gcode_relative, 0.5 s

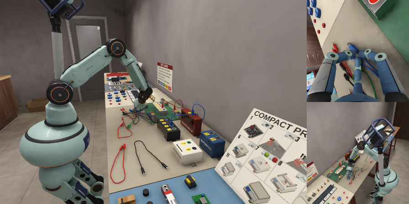R 414 271 20, -20 65 -73, 21 -70 -68, 8, tips 0 -14 145, 9 5 144, -11 6 144. Base. Camera 236 -915 499, 25 91 -33, 96 -27 -1

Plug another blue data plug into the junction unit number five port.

G91 G1 X-2.4 Y7.3 Z-8.2 A0.0 B0.0 C0.0 S24.5
M100 (thumb) 0.0 -7.2 3.2
M100 (index) 11.2 7.0 4.8
M100 (middle) -9.6 5.4 5.5
